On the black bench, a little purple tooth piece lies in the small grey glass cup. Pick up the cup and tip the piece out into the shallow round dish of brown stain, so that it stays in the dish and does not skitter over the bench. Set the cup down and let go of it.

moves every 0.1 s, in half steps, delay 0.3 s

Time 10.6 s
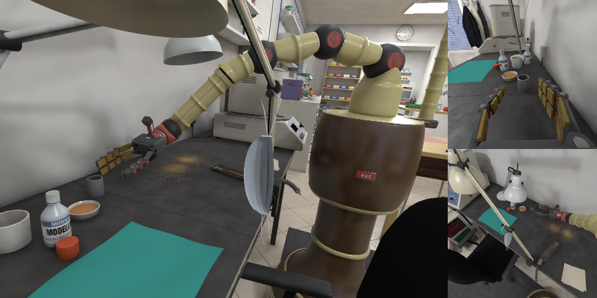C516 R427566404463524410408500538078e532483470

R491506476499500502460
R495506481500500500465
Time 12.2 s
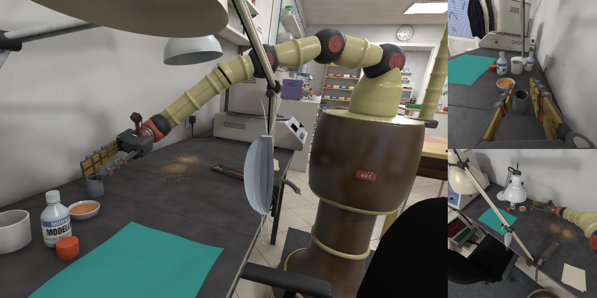C516 R423559394465527410407477529037e532481465

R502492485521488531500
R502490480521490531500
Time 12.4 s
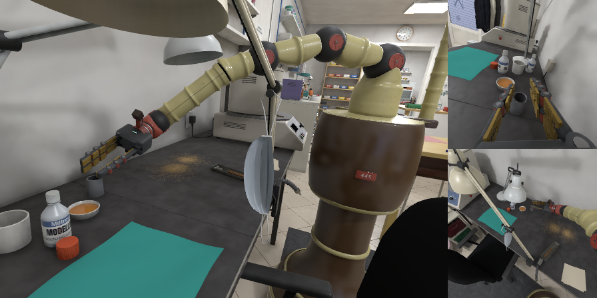C516 R423558393466529411409465523037e533479465

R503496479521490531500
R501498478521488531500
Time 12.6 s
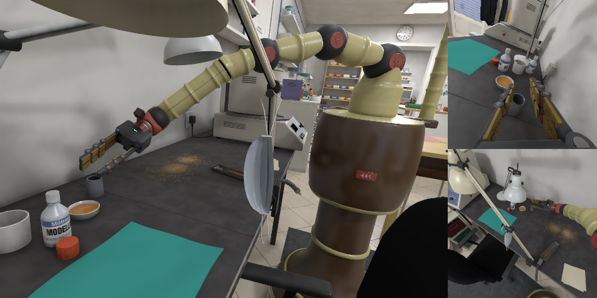C516 R423557392466532411413454516037e533477464

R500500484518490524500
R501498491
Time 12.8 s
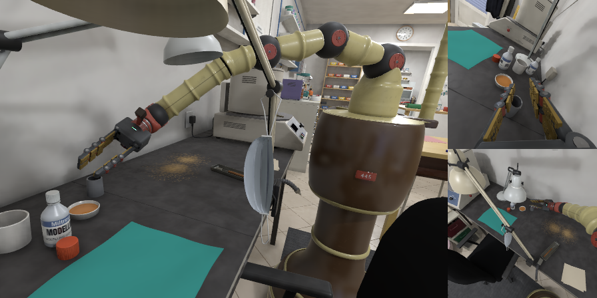C516 R423556389466535413418444510028e533475462

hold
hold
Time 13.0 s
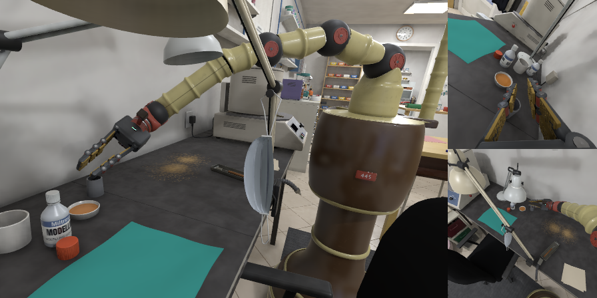C516 R422556387465538414424435502025e534474460

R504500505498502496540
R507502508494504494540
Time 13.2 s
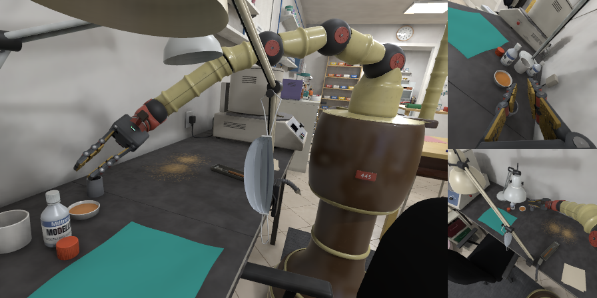C516 R422556386465539415426433499025e534474460

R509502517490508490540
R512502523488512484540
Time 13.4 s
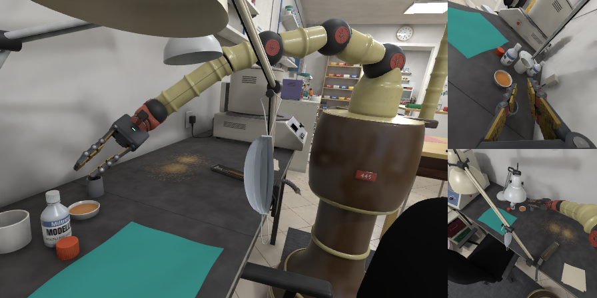C516 R422556387465539415425434500025e534474460

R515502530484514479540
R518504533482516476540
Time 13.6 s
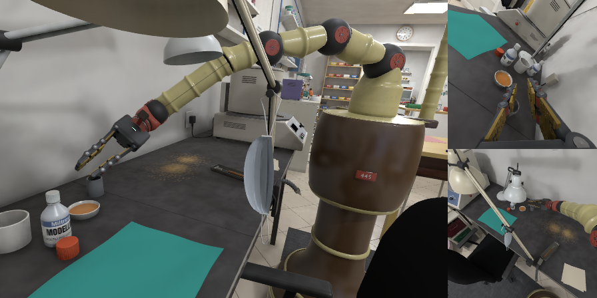C516 R423556388464538414423436504027e534473461

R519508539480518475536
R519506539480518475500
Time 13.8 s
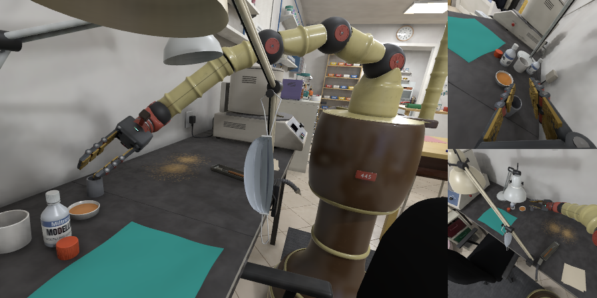C516 R424556391463536414419442511042e534472462

R520506537478518474500
R518506536478518474500
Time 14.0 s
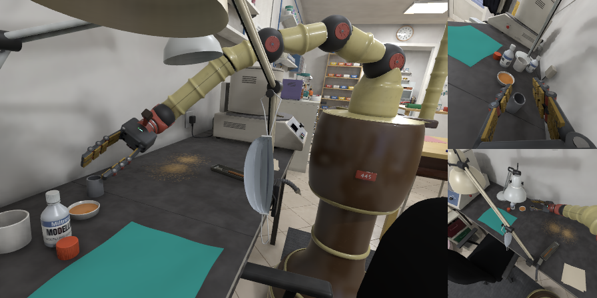C516 R426557394460533414415450520060e535470464

R517506535480518475500
R514504531480518475500
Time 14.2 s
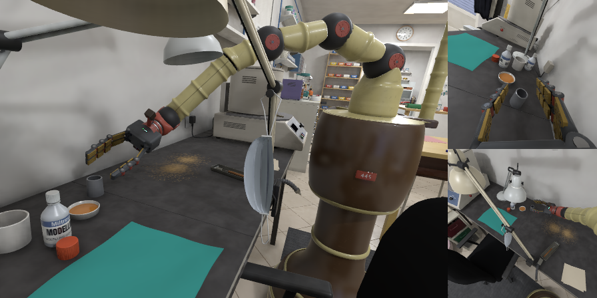C516 R428558398458531415413460528077e535469466

R512504523480518475500
R509506517480516475500
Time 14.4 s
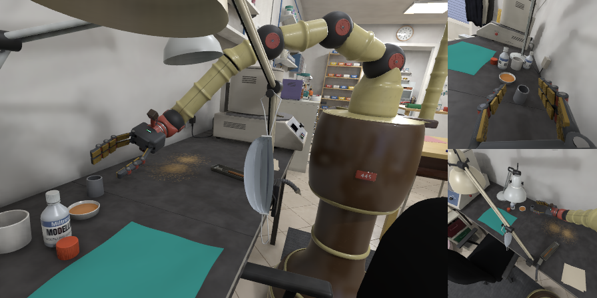C516 R429558402455528415412470537078e536467468

R507506511482514478500
R505504507487512483500
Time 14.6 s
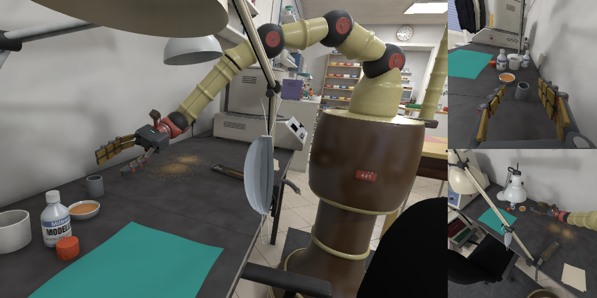C516 R430559404452527416412481544078e536466469

R502502504491510488500
R502502501493506492500
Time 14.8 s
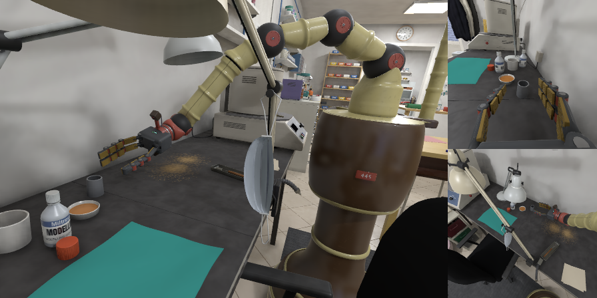C516 R431560406449525417414493551078e536466469

hold
R502500501498502499500
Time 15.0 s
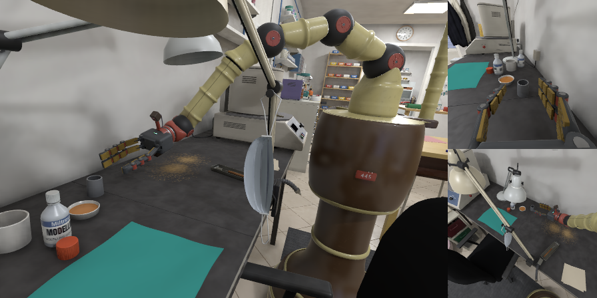C516 R431560406448525418415497553078e536466469

hold
hold
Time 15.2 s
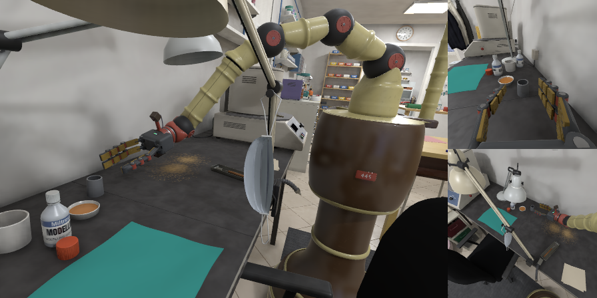C516 R431560406448524418416500554078e536466469

hold
R497510494
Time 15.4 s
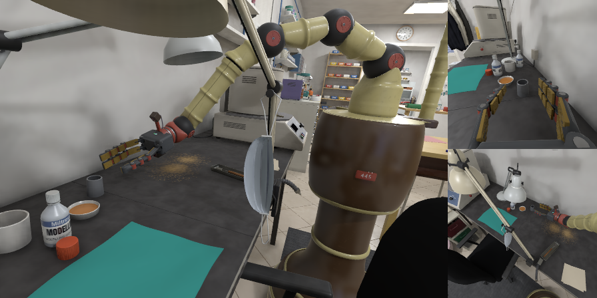C516 R431560406447524419416500554078e536466469

R491524483500500500495
R482536467
R474538457500500500487
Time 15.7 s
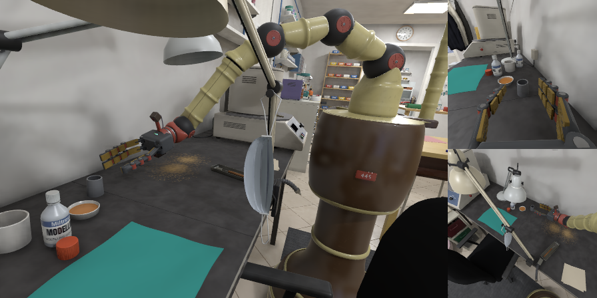C516 R431560406447524419416500554078e536467468

R472528456
R477520464499500502460
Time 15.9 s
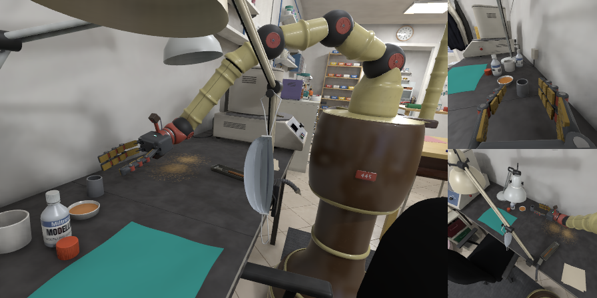C516 R428564403448524418416500554078e536471467

R485510470499502502460
R487506479500502500460
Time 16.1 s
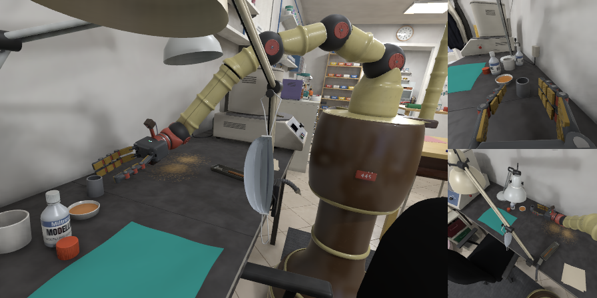C516 R426567399448524418416500554076e535478464

R494502487
hold
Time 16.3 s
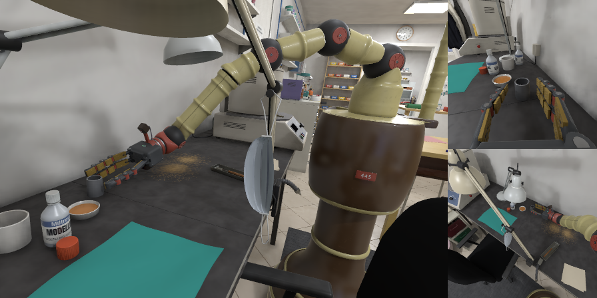C516 R423568395448524418416500553061e535481462

hold
hold
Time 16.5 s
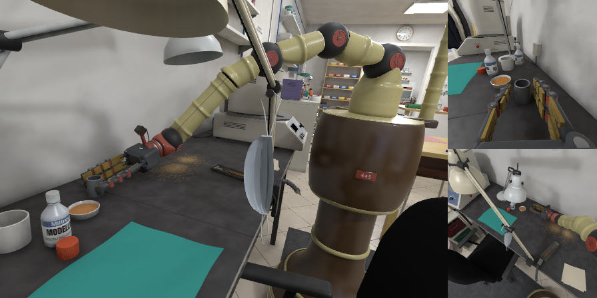C516 R422569393448524418416500554044e535483461

R503486502502498504500
R502474501505496507500
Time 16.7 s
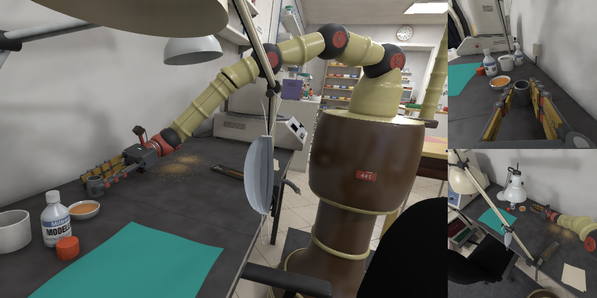C516 R422569393448524418416500554037e535483461

R502464501508492514500
R502468501512490519500
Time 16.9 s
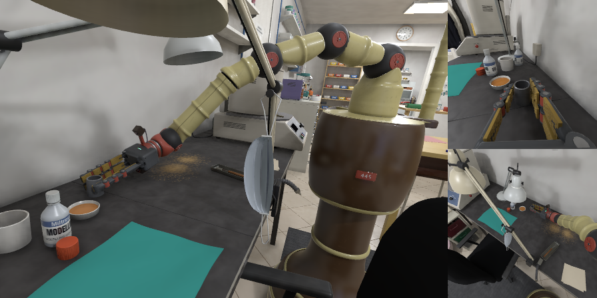C516 R422569393447524418416500554036e535482461

R502472501518486524500
R502478501521484528500
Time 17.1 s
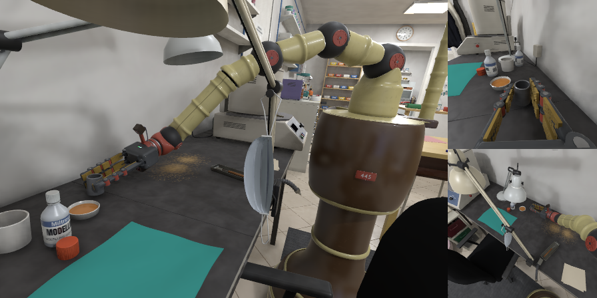C516 R422565393448524418415495552036e535479461

R503482499521484531500
R504484498521486531500
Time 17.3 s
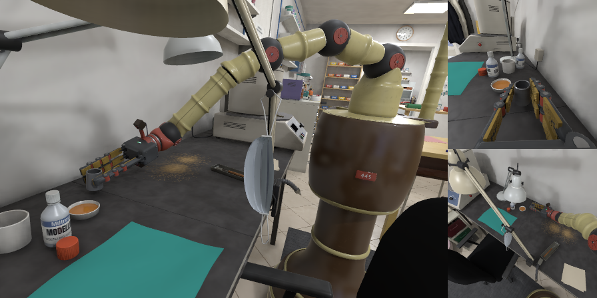C516 R422563393449525417414488549036e535477462

R503486495523486532500
R501488491524486530500
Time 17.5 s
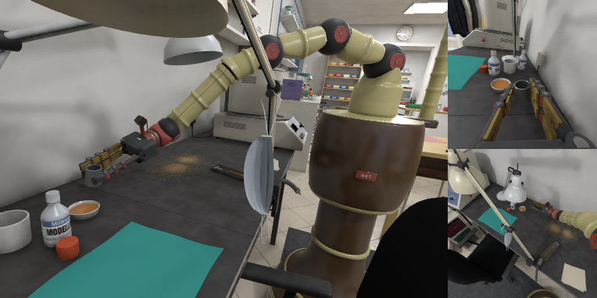C516 R422561393452526417413475543036e535476462

R500490488524486530500
R500494484524486530500
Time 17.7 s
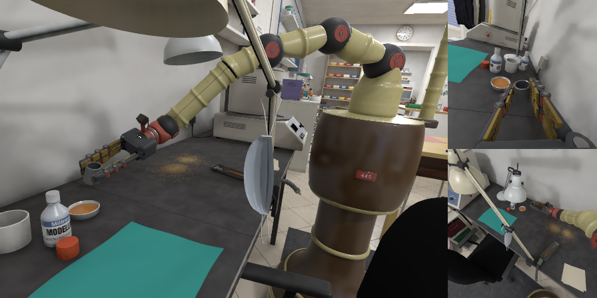C516 R422559392452527416415463536036e535474462

R501498482524486530500
R500498479524486530500
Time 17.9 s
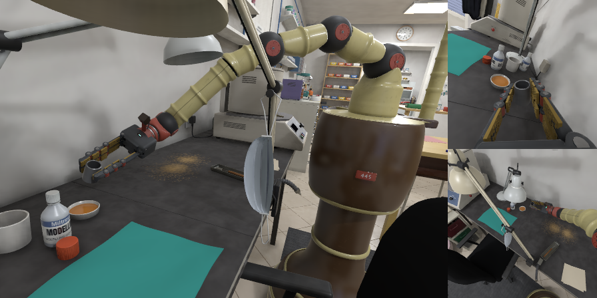C516 R422558391454530417418451528036e535473461

R501498478524486530500
R501498478525486528500
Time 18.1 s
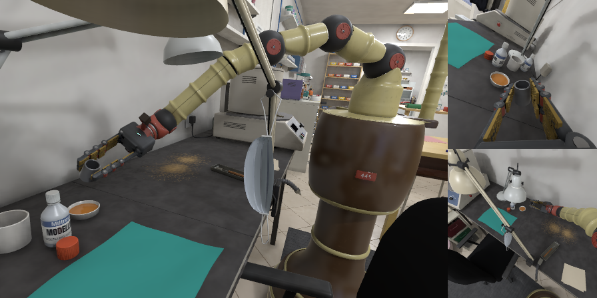C516 R422558389454532417422440520036e536473460

R501500475525486528500
R500498477525486528500
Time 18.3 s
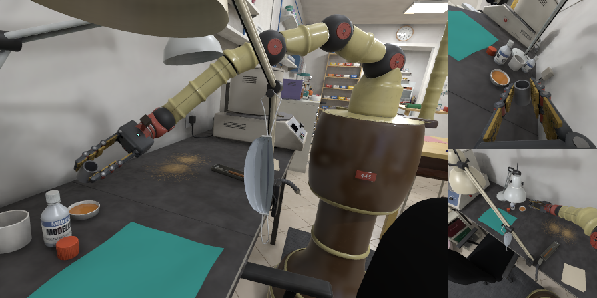C516 R421558387455534418428431511036e536473459

R501500478523486525500
R503498483519488520500
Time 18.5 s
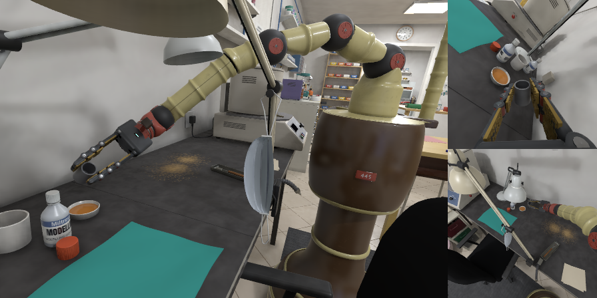C516 R421558385455537419435424501036e536472457

R503500488515490513500
R502500492510494510500
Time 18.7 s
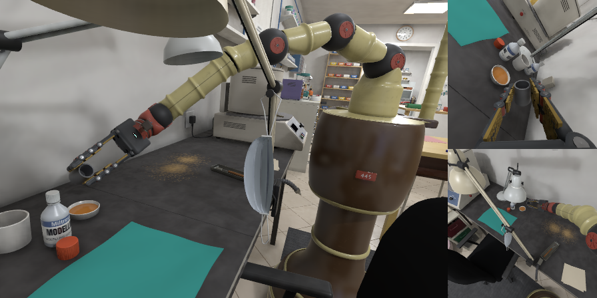C516 R421558382456540420443419491036e537472455

R502500497506496506500
hold
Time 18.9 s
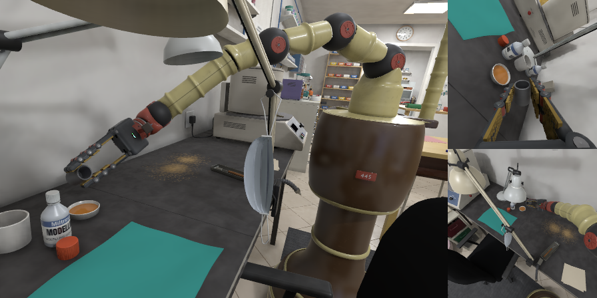C516 R421558380456542421448416483036e537472454

hold
R504500498502498504500
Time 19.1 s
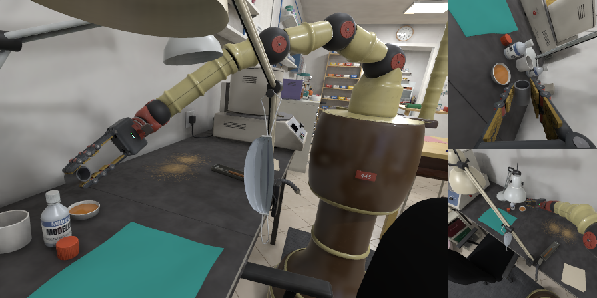C516 R421558380457544421451415480036e537472454

R504500493505494507500
R503500488512490511500
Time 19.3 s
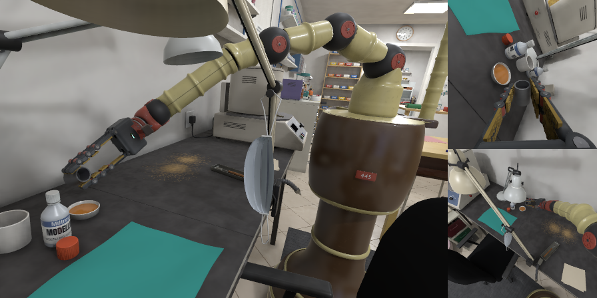C516 R421558379457544421452415479036e537472454

R501502487516488516500
R501502482522484522500
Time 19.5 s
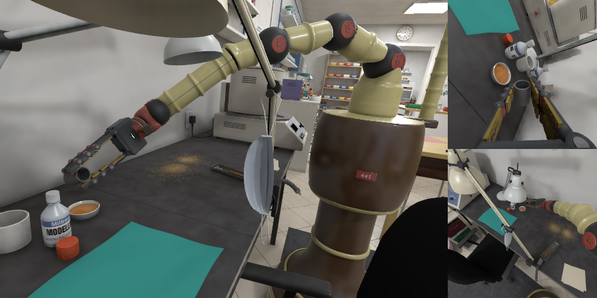C516 R421558379457544421453415477036e537472453

R503506479524482523500
R503506479524480526500
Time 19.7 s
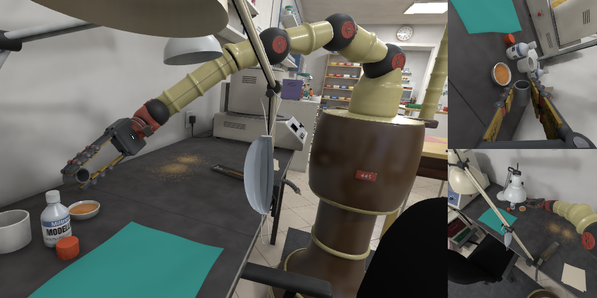C516 R421559378458546422458414472036e537473452

R505508480524478526500
R505506484524478526500
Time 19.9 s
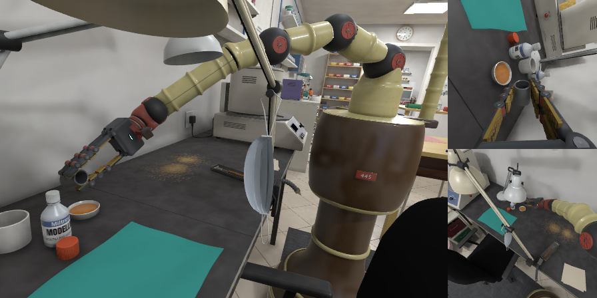C516 R421559376459549423467413463036e537473451

R505504484524478523500
R505504487524478523500
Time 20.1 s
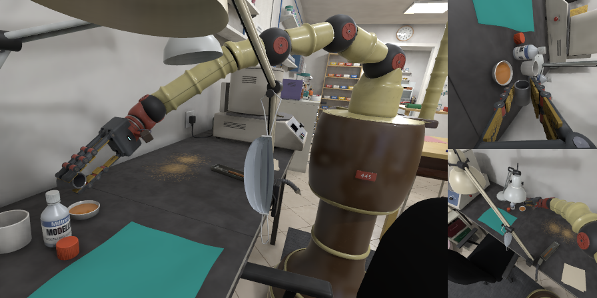C516 R421560373460552425477415453036e537474449

R505504487523476525500
R505502491523476525500
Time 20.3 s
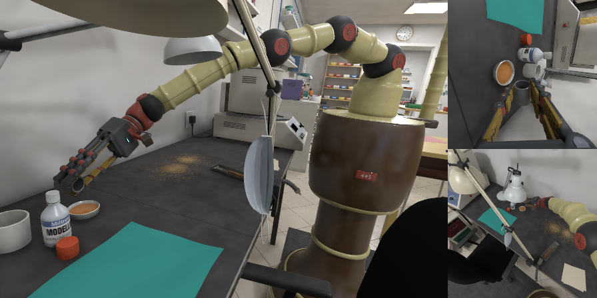C516 R421561372461555426488418445036e537474448

R507504495523476525500
R507502495523476525500
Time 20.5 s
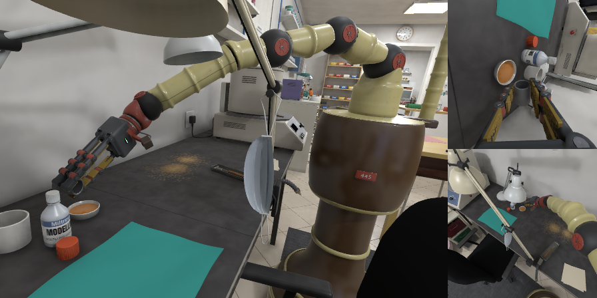C516 R421561370463558428499422437036e537475447

R507502495523476525500
R507500495523476525500
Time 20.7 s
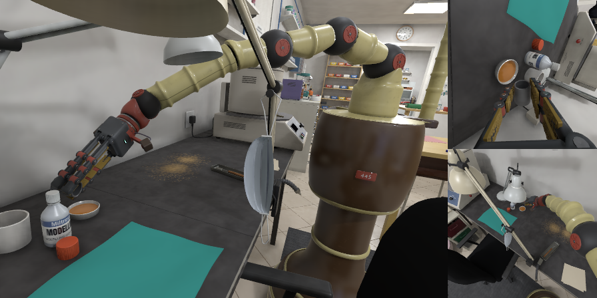C516 R422562369464561429511428432036e537475446

R509502496523476525500
R509504496520476525500
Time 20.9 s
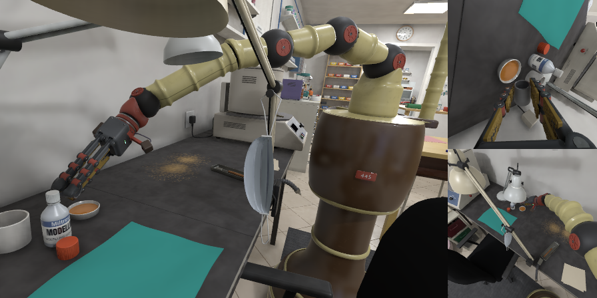C516 R422562368464563431523435428036e538475445

R506504497519478527500
R508506498516478528500
